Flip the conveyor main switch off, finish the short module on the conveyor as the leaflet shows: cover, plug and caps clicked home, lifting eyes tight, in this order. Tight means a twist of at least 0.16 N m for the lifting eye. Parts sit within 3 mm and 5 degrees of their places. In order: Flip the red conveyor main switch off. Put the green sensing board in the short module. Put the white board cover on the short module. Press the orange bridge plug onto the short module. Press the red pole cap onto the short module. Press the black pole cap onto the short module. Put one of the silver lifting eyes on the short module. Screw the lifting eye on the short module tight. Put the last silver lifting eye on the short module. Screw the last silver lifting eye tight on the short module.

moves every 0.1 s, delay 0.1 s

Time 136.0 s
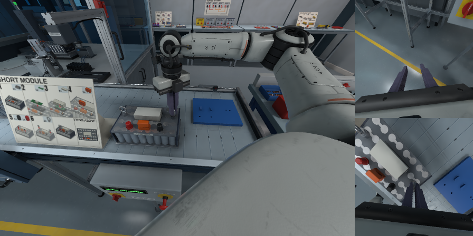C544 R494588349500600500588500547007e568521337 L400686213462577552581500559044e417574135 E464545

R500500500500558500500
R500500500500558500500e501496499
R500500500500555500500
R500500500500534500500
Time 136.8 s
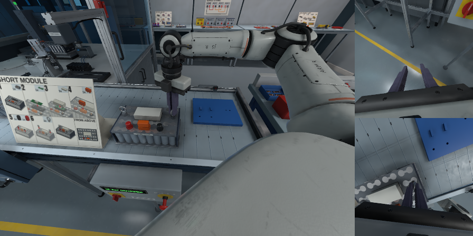C544 R494588349500600500582500443008e568520336 L400686213462577552581500559044e417574135 E464545

R501500500500450500500
R501500500500442500500e500501500
R500500500500441500500
R499500500500441500500
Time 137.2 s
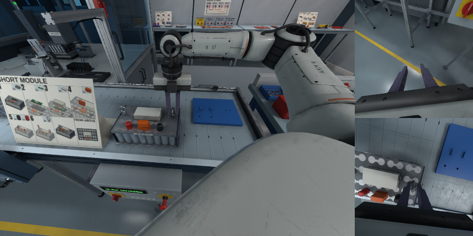C544 R494588349500600500598500522044e568521337 L400686213462577552581500559044e417574135 E464545

R500500500500441500500
R500500500500442500500e501501500
R500500500500442500500
R500500500500441500500
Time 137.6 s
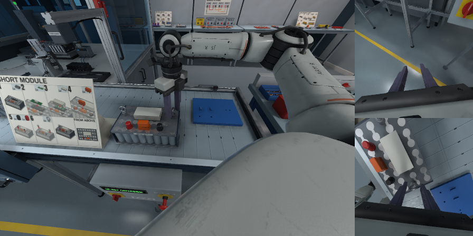C544 R494588349501600500544500590046e568522337 L400686213462577552581500559044e417574135 E464545

R500500501500441501500
R500500500500442501500e501501500
R500500500500442500462
R500500500500442500500
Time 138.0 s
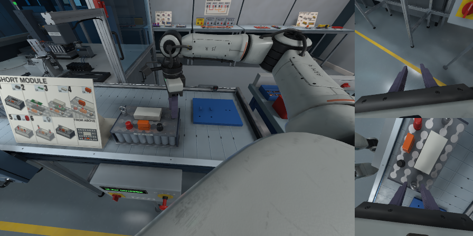C544 R494588349500600500457500590046e568523337 L400686213462577552581500559044e417574135 E464545

R500500500500450500500
R500500500500491500500
R500500500500535500500e501495499
R500500500500555500500
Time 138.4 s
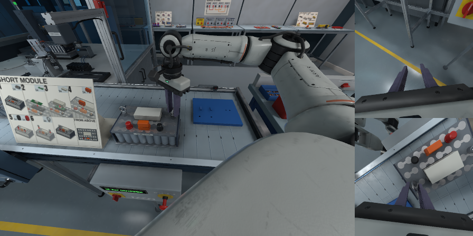C544 R494588349500600500443500583008e568523337 L400686213462577552581500559044e417574135 E464545

R500500500500559500500
R500500500500559500500
R500500500500558500497
R500500500500558500507e500495499
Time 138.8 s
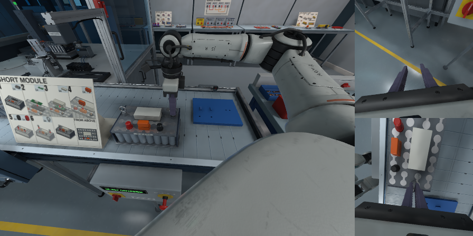C544 R494588349500600500519500598008e568523337 L400686213462577552581500559044e417574135 E464545

R500500500500559500500
R500500500500559500500
R500500500500558500500
R500500500500558500500e500495499
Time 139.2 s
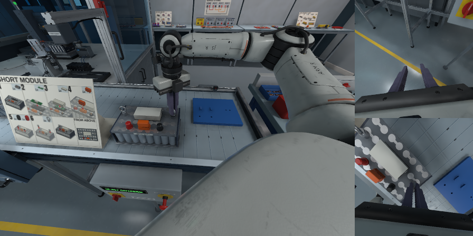C544 R494588349500600500593500537008e568521337 L400686213462577552581500559044e417574135 E464545

R500500500499559500500
R500500500499559500500
R500500500500550500538
R500500500500509500500
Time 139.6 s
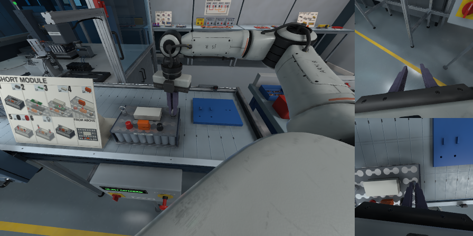C544 R494588349500600500589500455029e568520336 L400686213462577552581500559044e417573135 E464545

R500500500500465500500
R500500500500445500500e500500500
R500500500500441500500
R500500500500441500500
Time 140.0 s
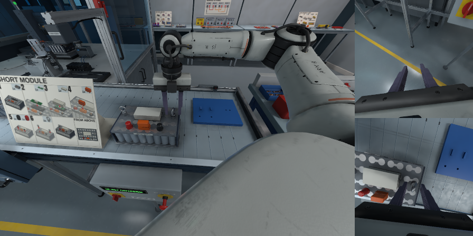C544 R494588349500600500599500511046e568520336 L400686213462577552581500559044e417574135 E464545

R501500500500442500500
R501500500500442500500
R500500500500441500500e500500500
R500500500500441500500
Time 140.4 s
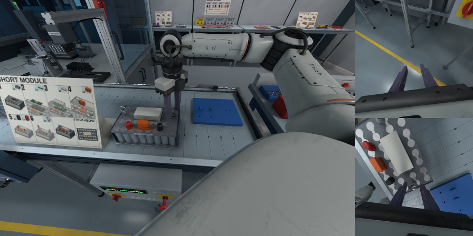C544 R494588349500600500544500590046e568522337 L400686213462577552581500559044e417574135 E464545

R499500500500442500500
R500501500500442500500
R500500500500441500462
R500500500500441500500e501500500
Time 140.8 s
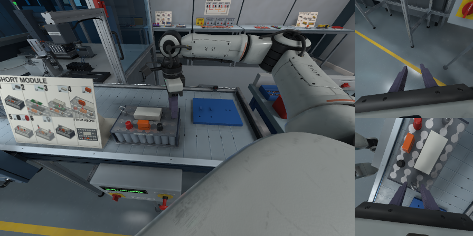C544 R494588349500600500457500590046e568524337 L400686213462577552581500559044e417574135 E464545

R500500500500446500500
R500500500500467500500
R500500500500489500500
hold
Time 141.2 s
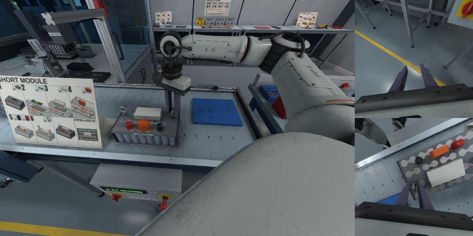C544 R494588349500600500417500556008e568524337 L400686213462577552581500559044e417574135 E464545

hold
hold
R500500500500500500497
R500500500500500500507
hold
